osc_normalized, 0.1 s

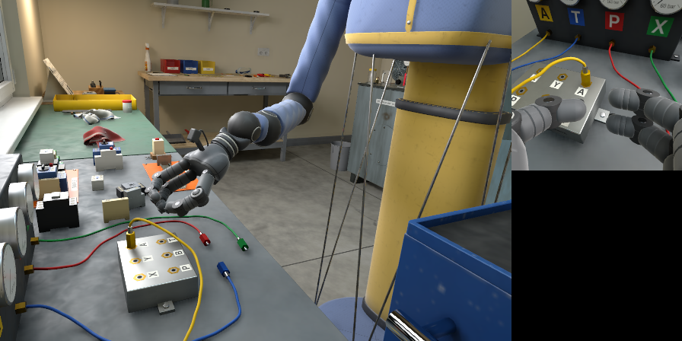R 749 -3 87, 82 26 -51, 24 -97 -9, 21, tips 0 -22 158, 15 21 160, -15 21 160. Camera 933 647 391, -49 -81 -31, -86 51 5

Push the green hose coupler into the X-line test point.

[-0.040, 0.006, 0.003, 0.034, 0.070, -0.066, 0.72, 0.000, 0.000, 0.000, 0.000, 0.000, 0.000, 0.000, 0.000, 0.000]
